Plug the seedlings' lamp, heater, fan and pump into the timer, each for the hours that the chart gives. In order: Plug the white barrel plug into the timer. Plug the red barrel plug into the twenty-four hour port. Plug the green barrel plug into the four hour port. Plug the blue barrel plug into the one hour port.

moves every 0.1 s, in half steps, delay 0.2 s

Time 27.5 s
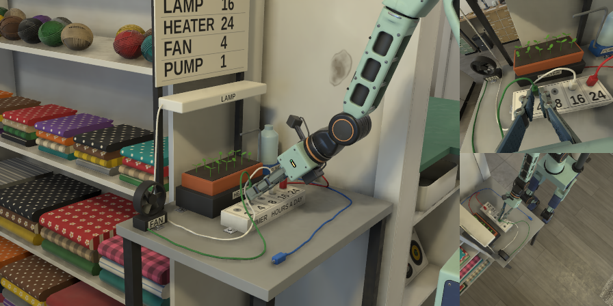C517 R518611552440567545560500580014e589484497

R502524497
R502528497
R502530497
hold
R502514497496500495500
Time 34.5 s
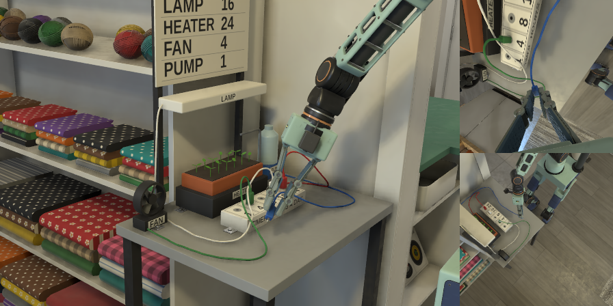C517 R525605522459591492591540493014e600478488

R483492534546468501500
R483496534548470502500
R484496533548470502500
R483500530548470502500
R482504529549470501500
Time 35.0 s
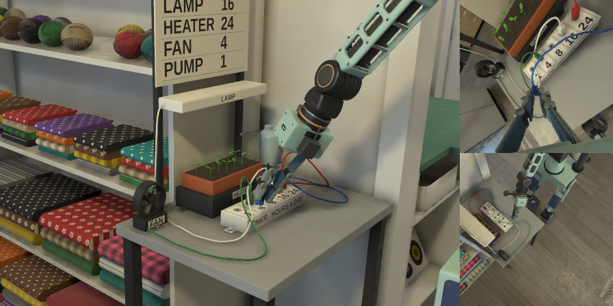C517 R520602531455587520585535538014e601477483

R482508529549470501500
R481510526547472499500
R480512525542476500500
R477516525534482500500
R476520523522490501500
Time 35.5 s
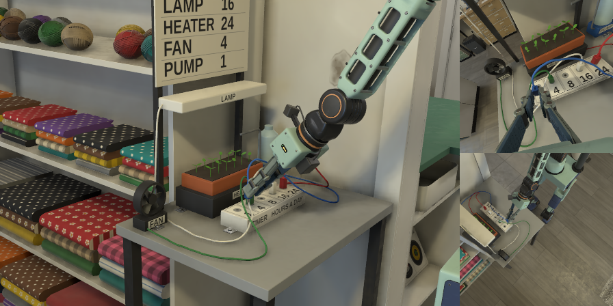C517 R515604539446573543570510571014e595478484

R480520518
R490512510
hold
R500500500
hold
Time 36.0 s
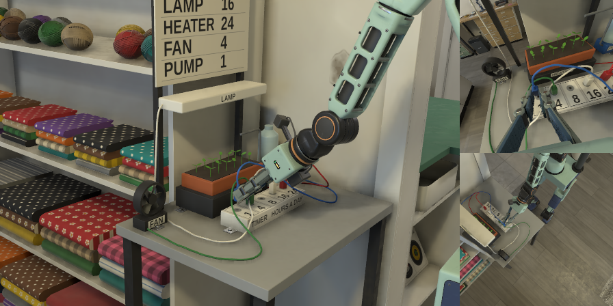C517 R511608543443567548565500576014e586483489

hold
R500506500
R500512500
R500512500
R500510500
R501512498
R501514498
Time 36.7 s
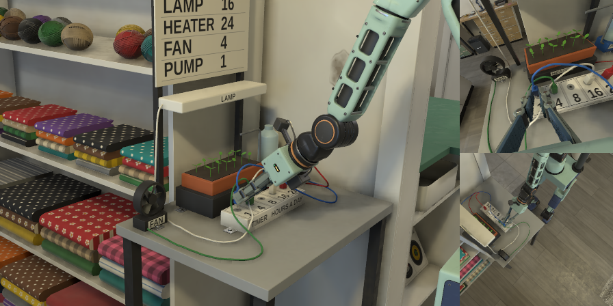C517 R511610543443567548565500576014e584484490

R501516498
R501520498500500500500
R501526498
R502530497
R501528498
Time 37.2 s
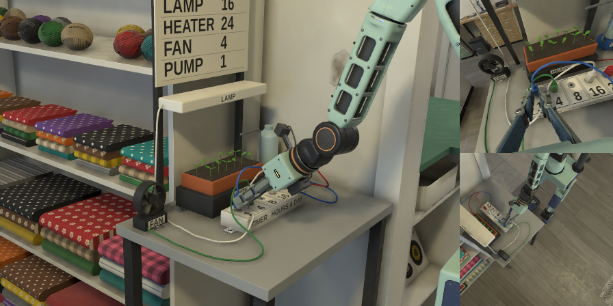C517 R511613543442565549565500576014e581486492

hold
R501510498498500496500
R501500498500500497500
R501498498
hold
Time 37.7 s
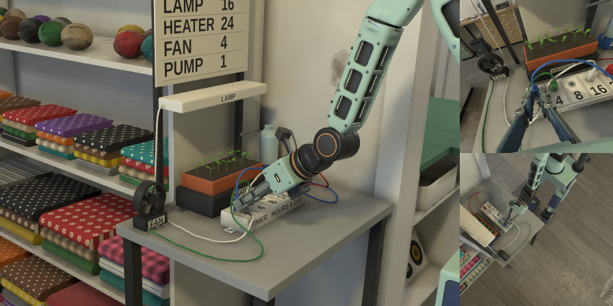C517 R511614543442564550565500576014e580487493

hold
R500498500500500500510
R501498498
R507490493
R515480486
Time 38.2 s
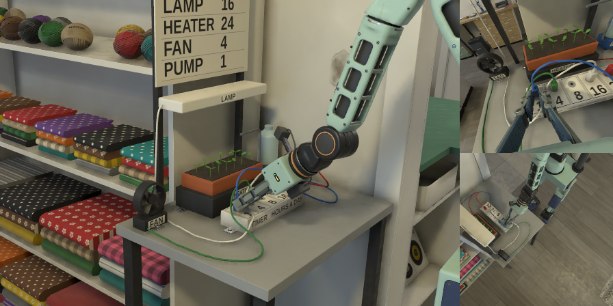C517 R510614543443565550565500576017e580487492

R526464477
R537450470500500500536
R542440466
R542440466
R530454475
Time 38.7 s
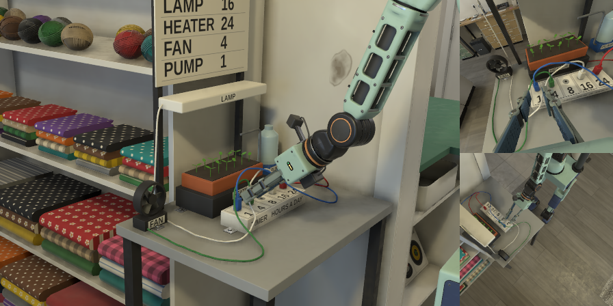C517 R517604537442565550565500576035e589481486

R512478487
R500494497
hold
hold
hold
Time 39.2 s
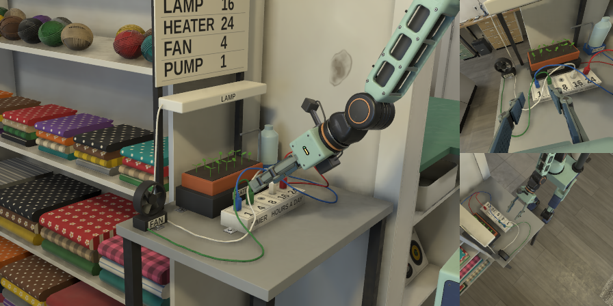C517 R522596533443565550565499576060e603475476

R500500500
hold
hold
hold
hold
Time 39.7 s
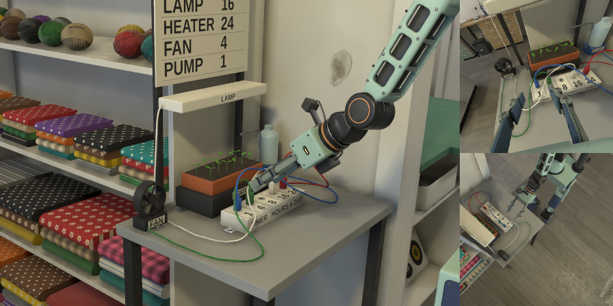C517 R522596533443565550565499576060e603475476

hold
hold
hold
hold
hold
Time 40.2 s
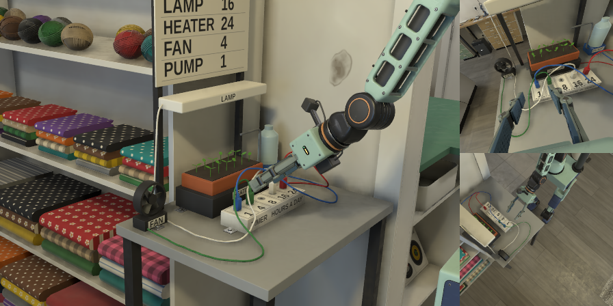C517 R522596533443565550565499576060e603475476

done
